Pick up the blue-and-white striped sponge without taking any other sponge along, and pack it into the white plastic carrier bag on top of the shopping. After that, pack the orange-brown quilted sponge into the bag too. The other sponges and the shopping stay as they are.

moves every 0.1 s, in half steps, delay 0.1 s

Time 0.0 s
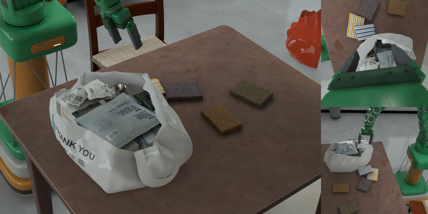C539 R479736624534594501568476430094e414641666

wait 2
Re513496508
Re520494514
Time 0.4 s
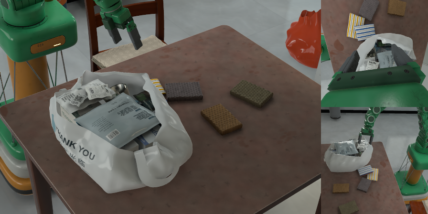C539 R479736624534594501568476430094e416640667

Re518496514
R500498500e516498512
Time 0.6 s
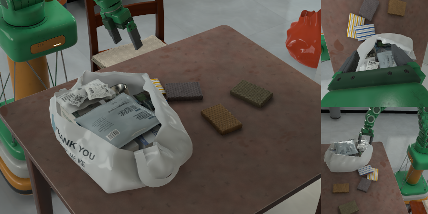C539 R479737624534594501568477430094e418640668

Re518498514
Re518500514
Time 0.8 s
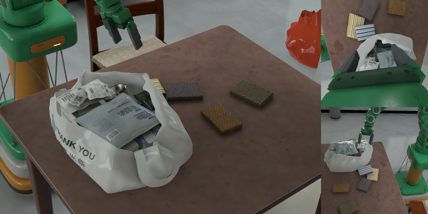C539 R479737624534594501568477430094e418640669

R500500500e518502514
Re518502514
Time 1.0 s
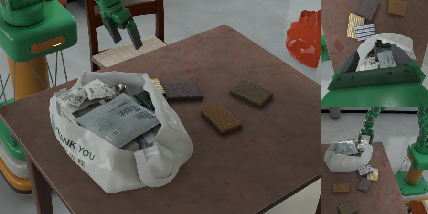C539 R479736624534594501568477430094e422640671

Re518504514
Re518504514
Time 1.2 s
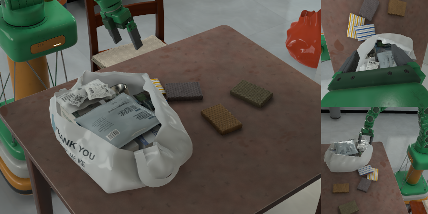C539 R479737624534594501568477430094e423640673

R503502506500504498500
R508510515499518492500
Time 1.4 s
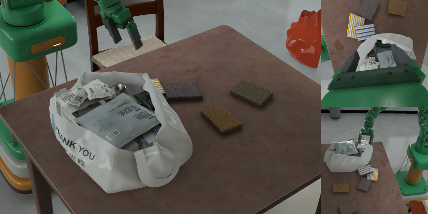C539 R479737624534594501567476430094e425641674

R516520526498534488500
R521526536498546484500
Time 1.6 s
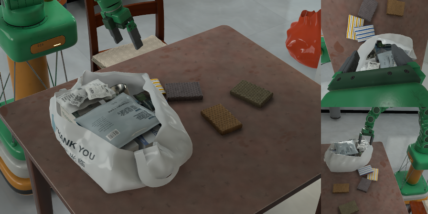C539 R480737625536593498563475426094e424640676

R525524539497552480500
R524528541497554480500
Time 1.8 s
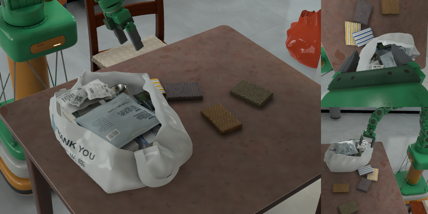C539 R482741629540591492548471417094e425641681

R522530542497556480500
R519526536497556480500
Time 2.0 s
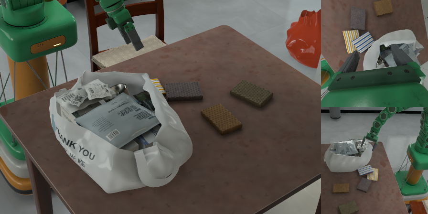C539 R485745634545587480523467408094e425642691

R516524530495556480500
R514526526497558480500
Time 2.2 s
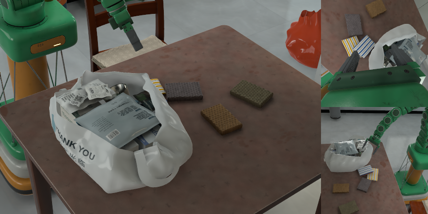C539 R487747637547584472506465406094e426643694

R514526526497558480500
R511532525497556480500
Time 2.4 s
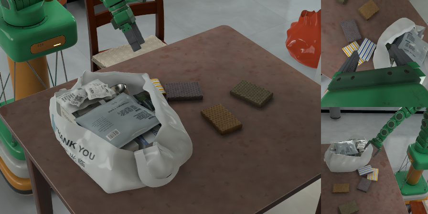C539 R488749639546580461483465408094e428644699

R511532523495556480500
R509538523497558480500
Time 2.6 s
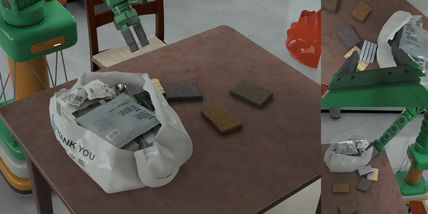C539 R489754643541575449457467416094e431648702

R507546523497558480500e538546485
R507552523495558480500e550558481
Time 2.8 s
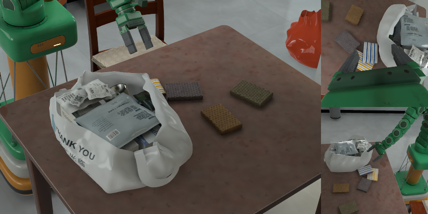C539 R490758645535572440438470428094e435653700

R507556521495558480500e560566482
R504564518497556480500e567574485
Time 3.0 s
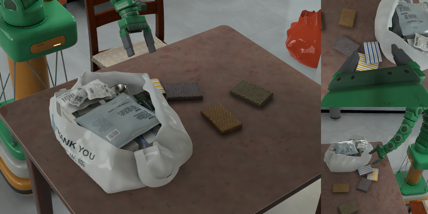C539 R490764648526569433422475443094e441660698

R502566512495556480500
R499568508495556480500
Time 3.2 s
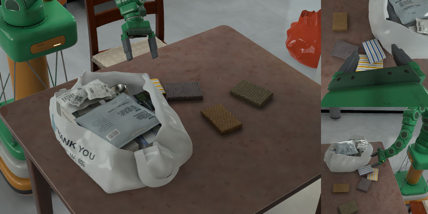C539 R490770649517567428410481461094e448668696

R497564506495554480500
R498548500496546482500
